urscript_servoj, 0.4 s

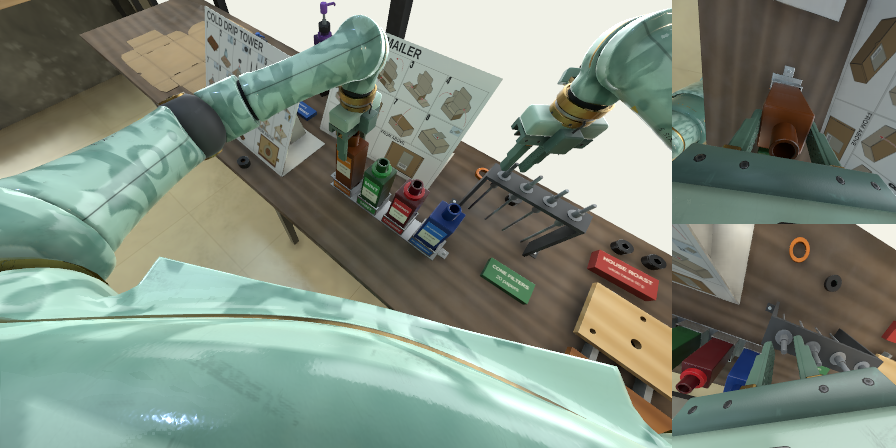R joints 73 46 -62 93 120 -128 -101, 514 -284 198, 0 0 -100, 12 -99 0, 28. L joints 73 14 -66 80 108 -127 -16, 524 66 158, 1 1 -100, 87 -49 0, 58. Torso joints 353. Base. Camera 122 13 568, 42 10 -90, 22 -97 0
servoj([1.2827, 0.8022, -1.0768, 1.6155, 2.0955, -2.2274, -1.7543]) # right
rq_move(190) # right
servoj([1.2685, 0.2469, -1.1586, 1.3889, 1.8912, -2.2229, -0.2804]) # left
rq_move(121) # left
set_torso([0.353])
set_base([0.000, 0.000, 0.0000])

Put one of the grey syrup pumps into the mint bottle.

servoj([1.2665, 0.8008, -1.0721, 1.6151, 2.0747, -2.2136, -1.7662]) # right
servoj([1.2130, 0.2363, -1.1539, 1.3614, 1.8029, -2.1677, -0.3405]) # left
rq_move(144) # left
set_base([0.000, 0.000, 0.0001])
